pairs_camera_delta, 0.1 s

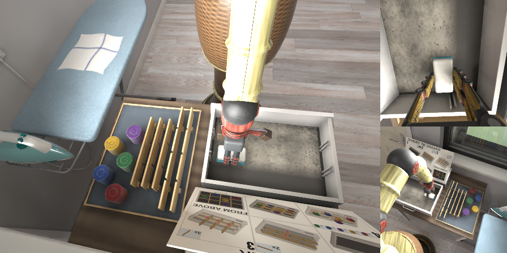R 139 89 717, 10 48 87, -17 87 -46, 49. Camera 728, -11 -47 -87

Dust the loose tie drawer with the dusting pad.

position x=+49 y=+5 z=-5 rotation rx=+0.5 ry=+0.0 rz=+0.0 grip=-9
